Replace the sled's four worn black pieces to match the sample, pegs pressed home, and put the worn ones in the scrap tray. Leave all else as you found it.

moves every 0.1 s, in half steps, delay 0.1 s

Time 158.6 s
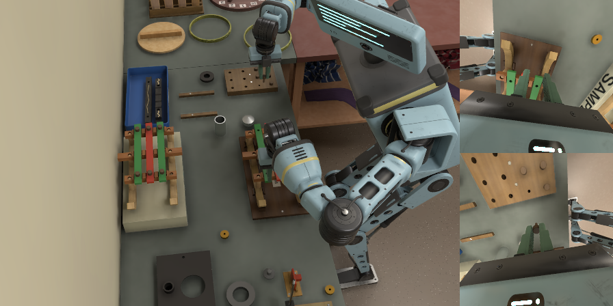C551 R533835614501600500599499511013e562790681 L536830492501600500401501489028e577783423

R524482379500502500500e405510409 L493482380
R525480381 L492482389
R525482381e419492392 L493488418
R523484381e428472389 L496494449
R521490388e443476388 L498496475
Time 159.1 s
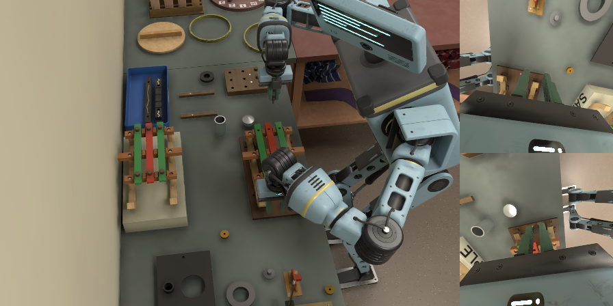C551 R540830580501600500599499511013e538788652 L534826464501600500401501489028e592782414

R520498399
R513516437
R505530477
R501522497
hold
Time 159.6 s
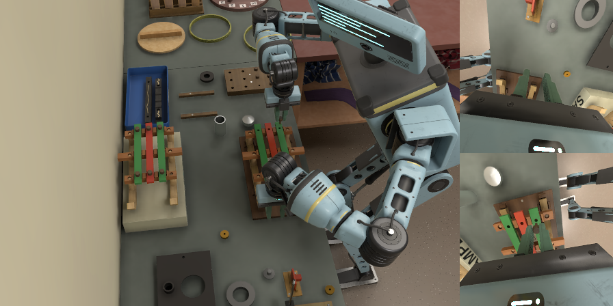C551 R543833563501600500599499510013e533790637 L534826462501600500401501489028e593781414

R500500500500498500500
hold
hold
hold
R498510501
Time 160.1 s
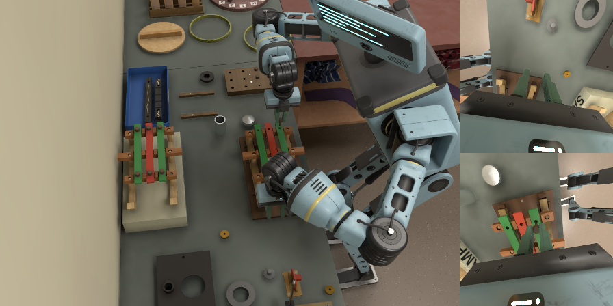C551 R543834563501600500599499511013e533790638 L534826462501600500401501489028e593781414

R497520499
R499522498
R500518500
R500518500
R500520500
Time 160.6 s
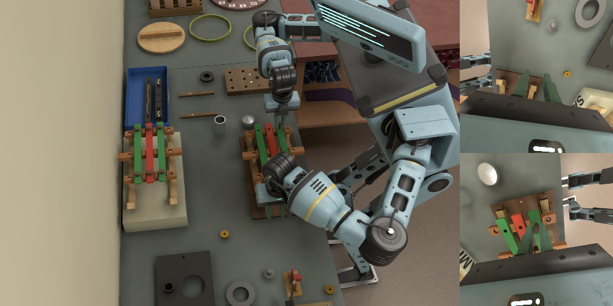C551 R543838563501600500599499511013e533793638 L534826462501600500401501489028e593781414

R500520500
R500522500
R500522500
R500524500
hold
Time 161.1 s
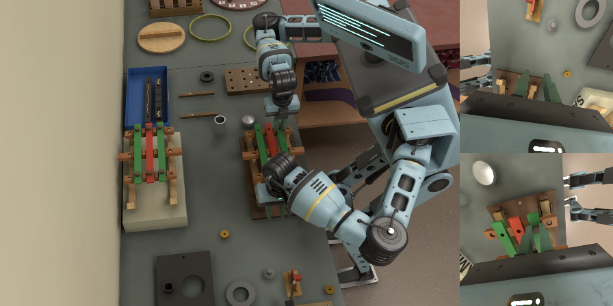C551 R543843562501600500599499511014e533795638 L534826462501600500401501489028e593781414

hold
hold
R500506500
R500502500502500499512
R500500500
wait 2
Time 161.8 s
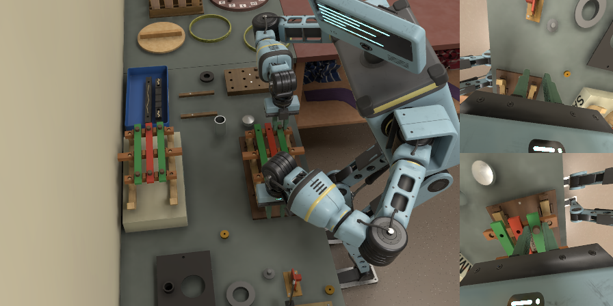C551 R543843562501600501599499511025e533795638 L534826462501600500401501489028e593781414

hold
hold
R500482500
R498466507
R492466540
R485474578
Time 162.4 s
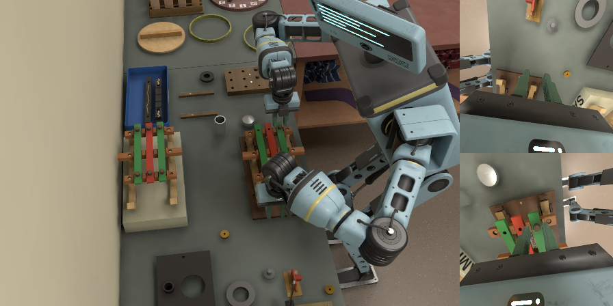C551 R542837566501600501599499511025e534793641 L534826462501600500401501489028e593781414

R480486607e545482614
R478496621e563484623
R477500623e576488618
R477500623500500500500
R478500622
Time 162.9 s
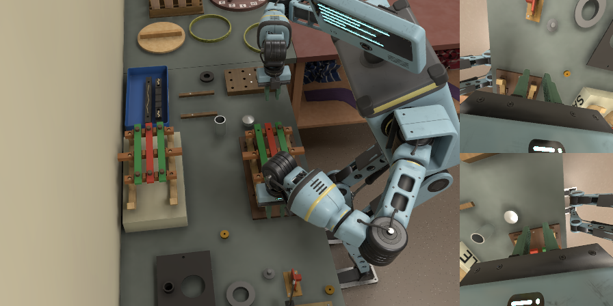C551 R537835595501600500599499511025e547789667 L534826462501600500401501489028e593781414

R477500623
R477500623
R477500623
R478504622
R479514616
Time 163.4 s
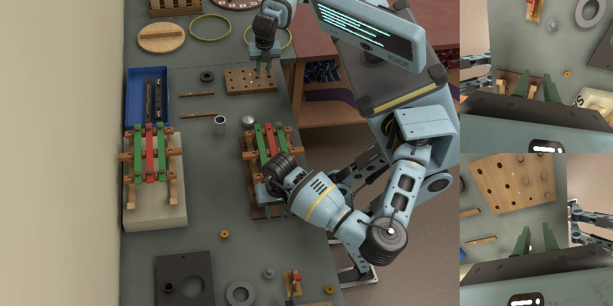C551 R530836632501600499599499511025e578785691 L534826462501600500401501489028e593781414

R482544594
R487572565
R493570532
R499548509
R500524500
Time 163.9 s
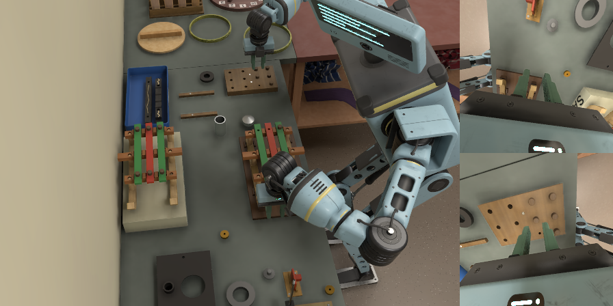C551 R527850648500600500599500511025e587786695 L534826462501600500401501489028e593781414

hold
hold
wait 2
R499510498
R499524498
R500532500
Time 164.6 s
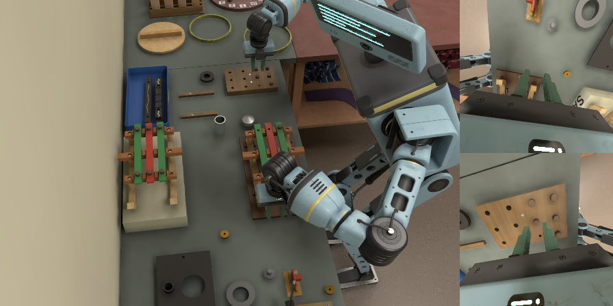C551 R527853647500600500599500511025e586786694 L534826462501600500401501489028e593781414

R500534500
R500530500
R500522500
R500510500
R500504500500500500475
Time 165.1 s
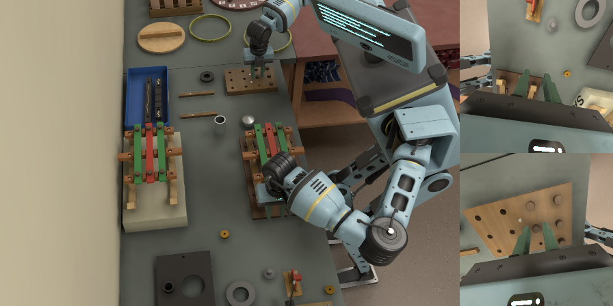C551 R527860647500600500599500511025e585788694 L534826462501600500401501489028e593781414

hold
hold
hold
hold
hold
R500484500
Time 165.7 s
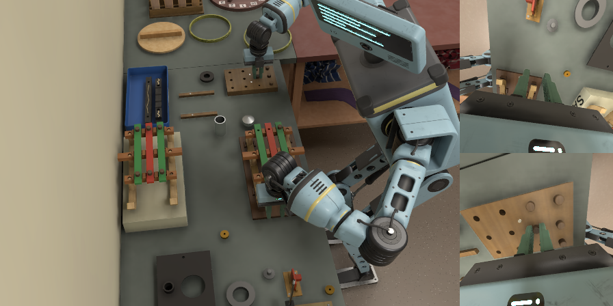C551 R527860647500600500599500511013e585788694 L534826462501600500401501489028e593781414

R500464500
R500444500
R501428496
R503420472e486484496
R504422442e465488488
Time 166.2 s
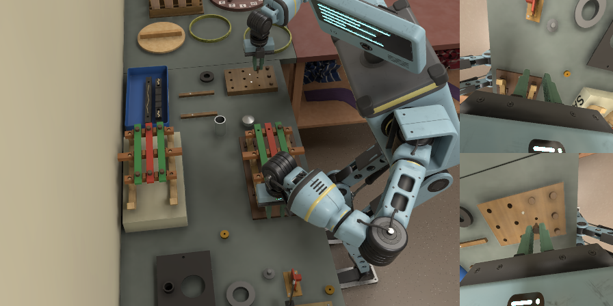C551 R528844645500600500599500511013e586785694 L534826462501600500401501489028e593781414

R505446410
R507474391
R508484382
R510486381
R510486379
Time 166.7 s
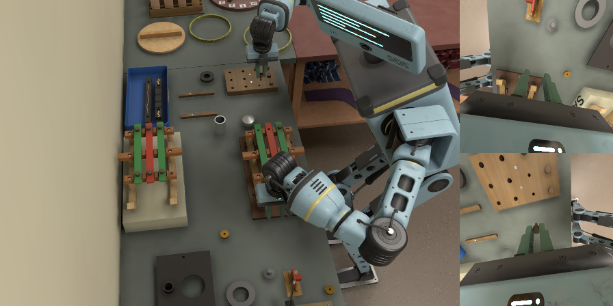C551 R530835616500600500599499511013e564787683 L534826462501600500401501489028e593782414

R508486380e407504419
R508484382e413498412
R508484382e421498404
R510486381e428498399
R510488381e436496392
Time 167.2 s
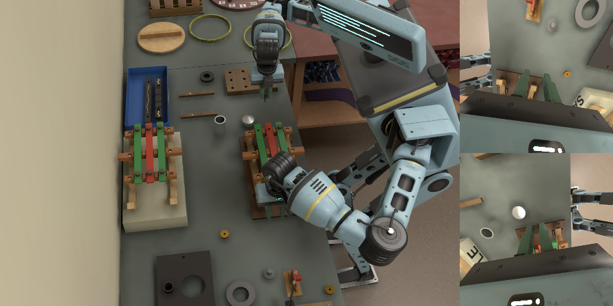C551 R532831583501600500599499511013e541787658 L534826462501600500401501489028e593781414

R510492388
R507496399
R505514437
R501528477
R499522496
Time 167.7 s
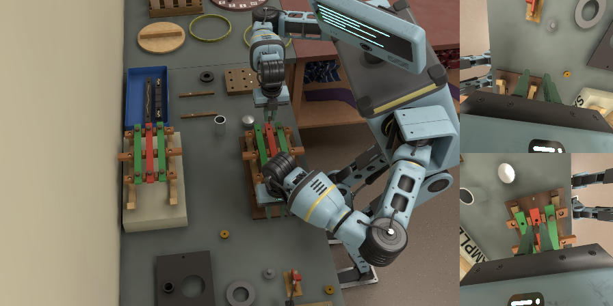C551 R534833562501600501599499511013e532789637 L534826462501600500401501489028e593782414

hold
hold
hold
R501500502
hold
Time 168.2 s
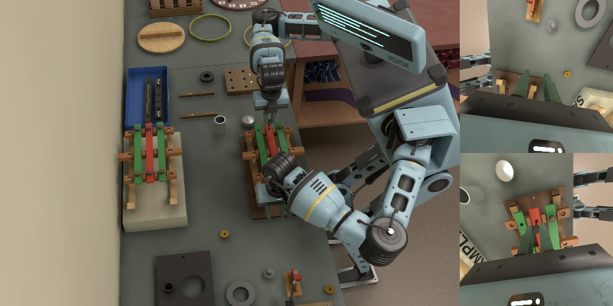C551 R534834562501600500599499511013e532789637 L534826462501600500401501489028e593782414

hold
hold
R500510500
R500518500
R500522500
R500520500
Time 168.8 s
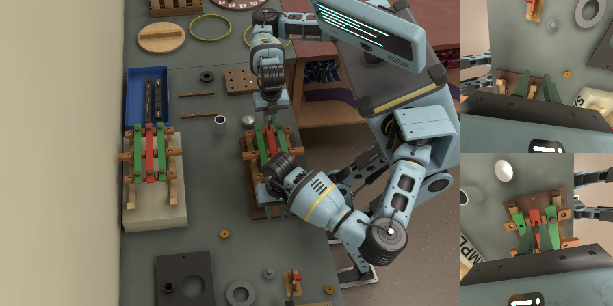C551 R534836562501600500599499511013e533791637 L534826462501600500401501489028e593782414

R500520500
R500518500
R500520500
R500522500
R500524500
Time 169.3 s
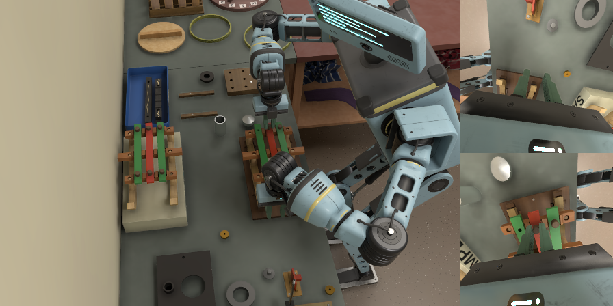C551 R534841562501600500599499511013e533794638 L534826462501600500401501489028e593782414

R500524500
R500518500499500498500
hold
R501514502
hold
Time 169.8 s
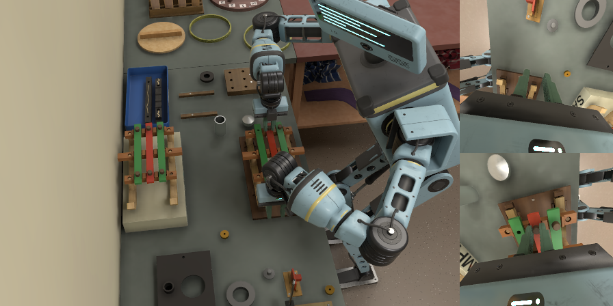C551 R534843561501600500599499511013e533795638 L534826462501600500401501489028e593782414

hold
R501508502
R501502502500500500512
hold
hold
R500500500
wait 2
R500484500
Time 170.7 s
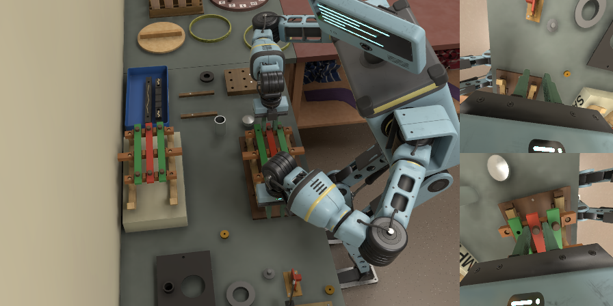C551 R534843562501600500599499511025e533795638 L534826462501600500401501489028e593782414

R498468507
R496466539e508472539
R493472576
R491484604
R492496618
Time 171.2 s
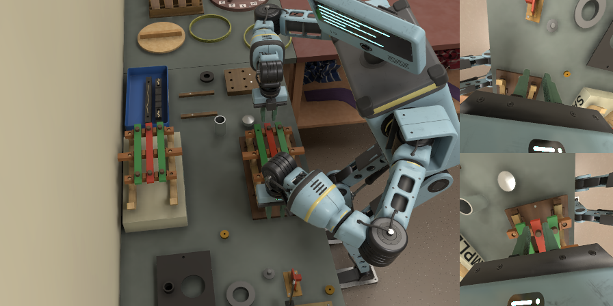C551 R532835573501600499599500511025e538790652 L534826462501600500401501489028e593782414

R490500621
R490500621
R491500623
R491502623e591482586
R490500621
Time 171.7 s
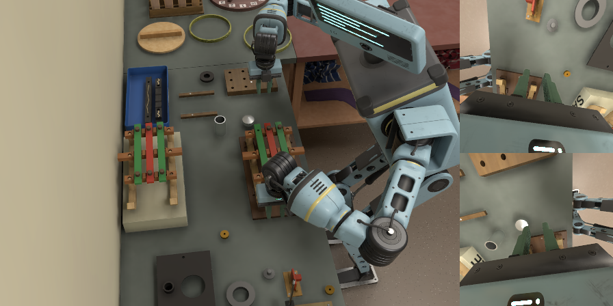C551 R530835603501600499599500511025e555789676 L534826462501600500401501489028e593782414

R489500621
R491500623
R491500623
R490506621
R491516614
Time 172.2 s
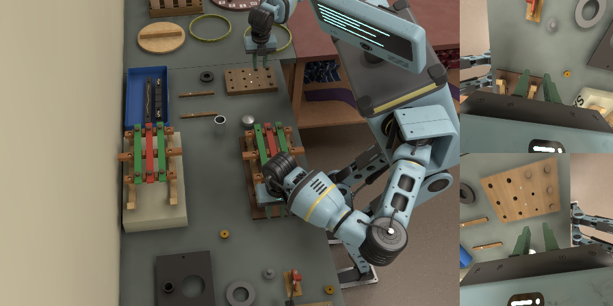C551 R528835641500600499599500511025e585783694 L534826462501600500401501489028e593781414

R491544591
R495572563502500499500
R497568530
R499546509
R500522500
